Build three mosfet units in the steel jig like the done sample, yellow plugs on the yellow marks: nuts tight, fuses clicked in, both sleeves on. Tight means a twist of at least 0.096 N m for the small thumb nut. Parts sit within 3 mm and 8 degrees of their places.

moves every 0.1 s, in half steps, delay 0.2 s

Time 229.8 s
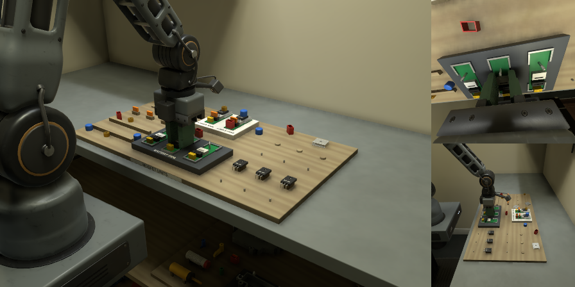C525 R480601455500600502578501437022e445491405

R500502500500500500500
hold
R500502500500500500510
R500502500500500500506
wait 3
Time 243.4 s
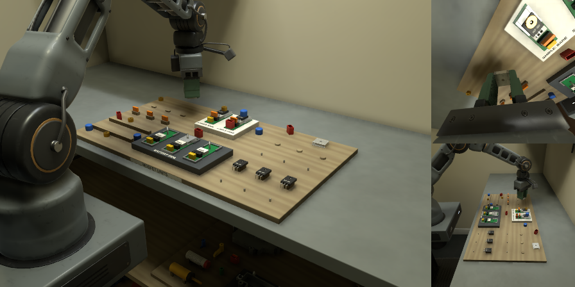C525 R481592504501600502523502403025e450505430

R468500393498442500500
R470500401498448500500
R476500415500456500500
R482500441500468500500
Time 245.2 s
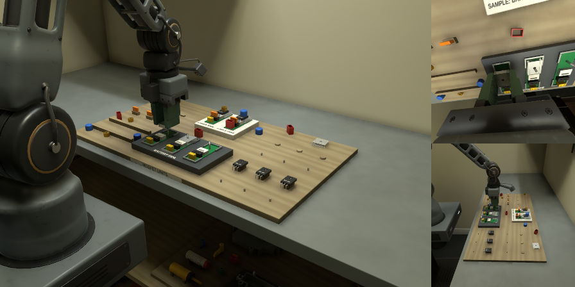C525 R471596469501600501578500437025e442492409

R500520500
R500518500
R500512500
R500508500
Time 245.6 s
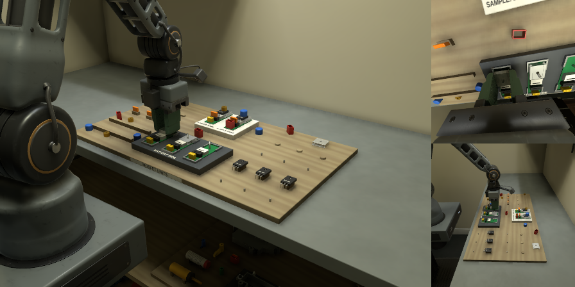C525 R471599469501600502578501437025e443493411

hold
R500502500
hold
hold
R500502500500500500510
R500502500500500500507
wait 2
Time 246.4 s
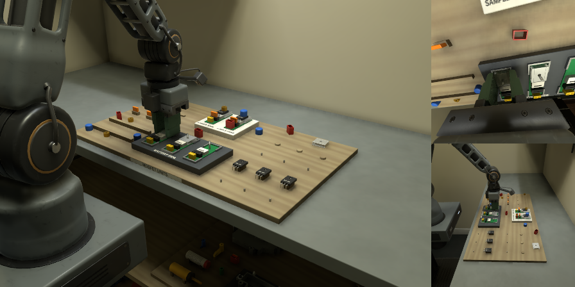C525 R471600469501600502578501437025e444493412

hold
hold
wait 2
R500478500
R504460499
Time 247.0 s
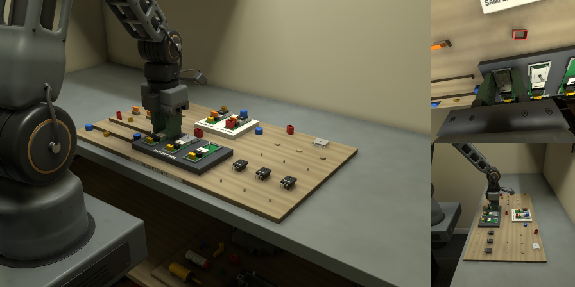C525 R471601469501600502578501437032e444493412

R517470498500510500500
R537492498500522500503
R572502497500542500500
R602500493500560500500
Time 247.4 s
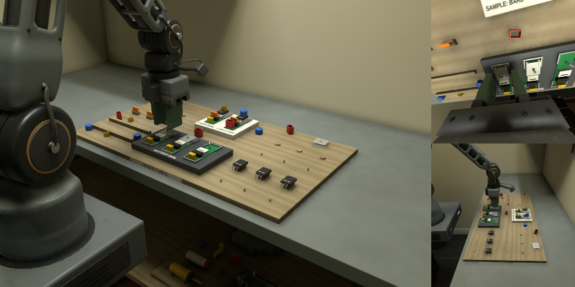C525 R474595469501600502574501433032e444492409

R617500491500566502500
R623500490500568500500
R625500490500566500500
R625500490500564500500
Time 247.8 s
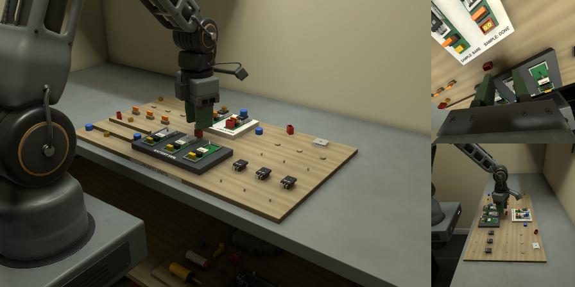C525 R496595467501600502538501408035e455496413

R623500490500562500500
R623500490500560500500
R625500490500560498500
R623502492498556498500
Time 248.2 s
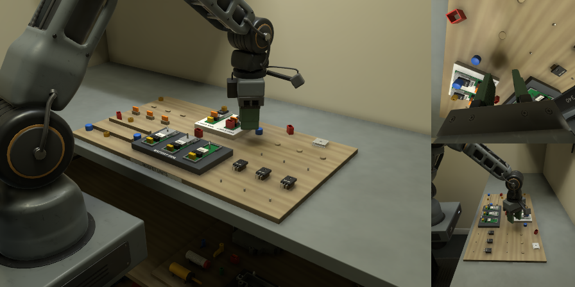C525 R524595465500600501490501401035e469505416

R610510493498550500500
R593518494500542500500
R567520494500530498500
R542516497500518498500
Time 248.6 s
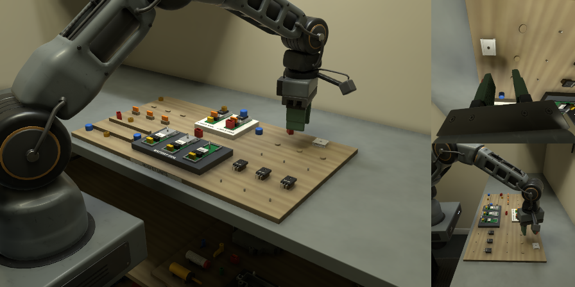C525 R547596464501600501455501411035e481516419

R518508502
R506504501500502500500
R500500500
hold
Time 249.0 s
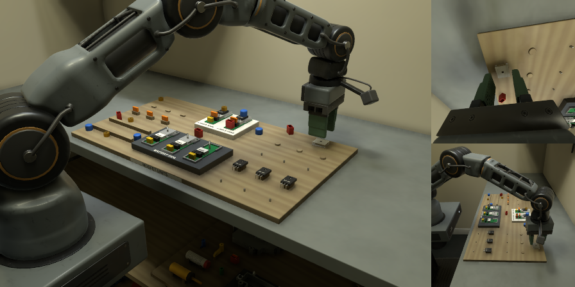C525 R557599463501600501441501419035e488525420

hold
R500514502
R500528502
R500528500
R500518500
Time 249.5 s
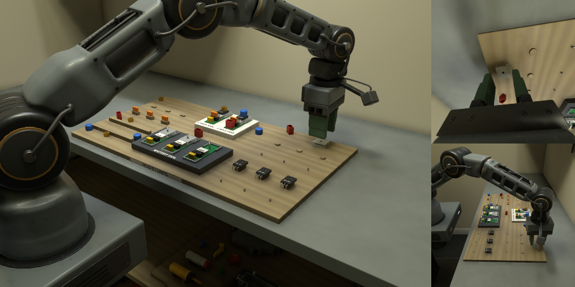C525 R557601463501600501441501419035e488526420

R500512500
hold
R500502500
R500500500500500500465
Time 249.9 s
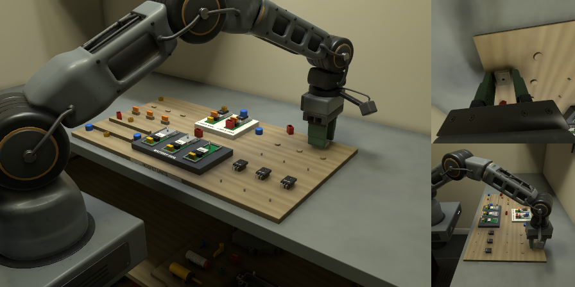C525 R557605463501600501441501419035e489527420

hold
hold
hold
hold
hold
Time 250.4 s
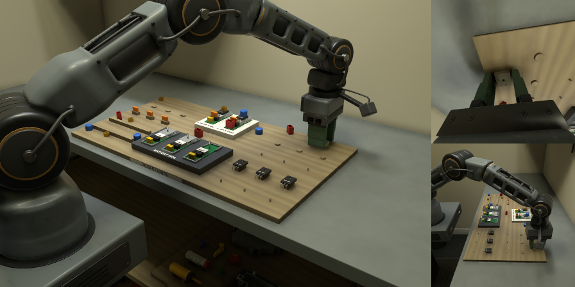C525 R557605463501600501441501419027e489527420

hold
hold
R500478500
R496456499500498500500
R484442497500490500500
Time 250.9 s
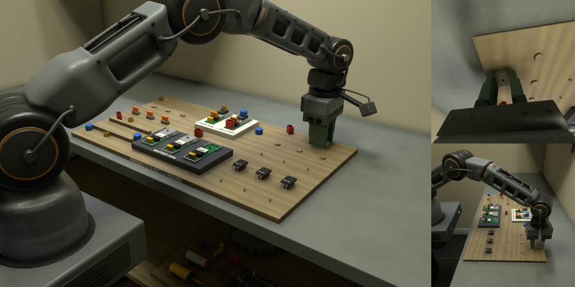C525 R557605463501600501441501419025e488526420

R469442493500480500500
R439460487500460500500
R412486481500440500500
R398498480500432500500
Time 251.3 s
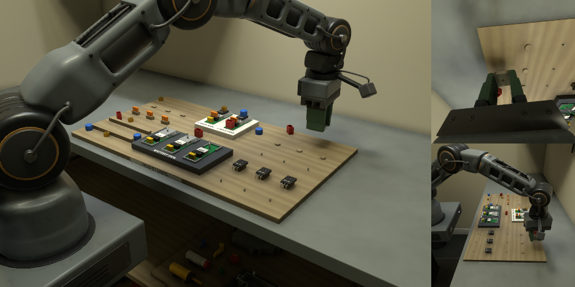C525 R552593462501600501451502413025e481515417

R396500477500428502500
R394500477500426502500
R394502477500426500500
R394500477498424500500
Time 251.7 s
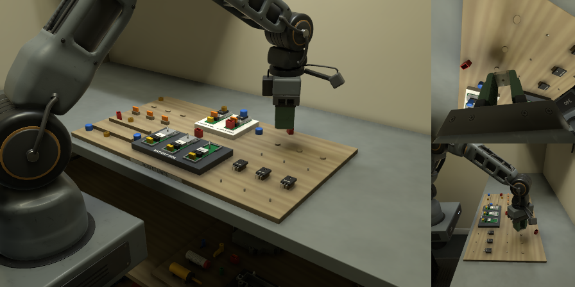C525 R530592457501600501502501400025e467501411

R396500477498424502500
R406500482500430502500
R419500485500440500500
R443500488500456500500
